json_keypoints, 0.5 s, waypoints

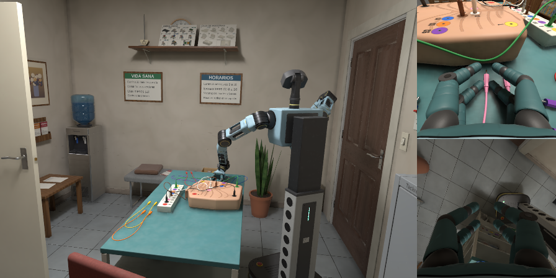R 372 -322 191, -2 -10 -99, -100 0 2, 24, tips 18 -20 131, 19 20 131, -19 20 131, -19 -20 131. L 280 434 28, -67 61 -42, 67 74 0, 16, tips 19 16 131, 19 -16 131, -19 -11 131, -19 11 131. Base. Camera -1341 1139 693, 91 -36 -19, -37 -93 2
{"right": {"points": [374.4, -309.7, 310.4, 394.0, -321.6, 190.7, 350.5, -321.4, 191.4], "thumb": [18.3, -19.6, 131.0], "index": [18.6, 20.1, 131.2], "middle": [-18.6, 20.1, 131.3], "ring": [-18.6, -19.6, 131.2]}, "left": {"points": [360.8, 361.3, 78.5, 292.7, 447.8, 27.5, 268.3, 421.1, 27.6], "thumb": [18.6, 16.3, 131.0], "index": [18.6, -16.0, 131.3], "middle": [-18.6, -11.2, 131.2], "ring": [-18.6, 11.0, 131.1]}, "base": [0.0, 0.0, 0.000]}

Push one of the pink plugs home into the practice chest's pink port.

{"right": {"points": [374.8, -309.5, 310.4, 394.3, -321.3, 190.6, 351.1, -321.2, 191.3], "index": [18.6, 19.9, 130.8], "middle": [-18.6, 20.3, 131.1], "ring": [-18.6, -19.5, 131.2]}, "left": {"points": [356.7, 364.6, 107.7, 290.5, 450.3, 52.9, 265.4, 422.9, 52.8], "thumb": [18.6, 17.1, 130.8], "index": [18.6, -16.8, 131.3], "middle": [-19.6, 5.8, 123.2], "ring": [-18.6, -2.6, 124.8]}, "base": [-0.2, 0.0, 0.000]}
